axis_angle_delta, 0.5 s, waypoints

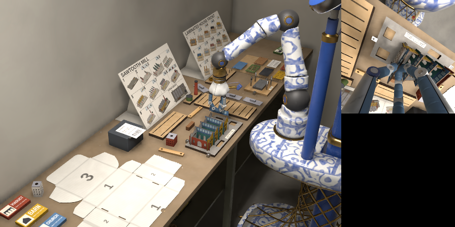R 383 95 98, -2 -2 -100, 0 100 -2, 0, tips 0 -9 146, 5 5 146, -6 5 145. Base. Camera -367 1712 1180, 45 -72 -53, -85 -53 -1

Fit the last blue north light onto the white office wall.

position: -0.1 -0.1 -0.3; rotation: -0.97 -0.23 0.00 3.2; thumb: 0.0 1.2 -0.6; index: -1.4 -0.9 -1.0; middle: 1.3 -0.8 -0.9
base: 0.0 0.0 0.0
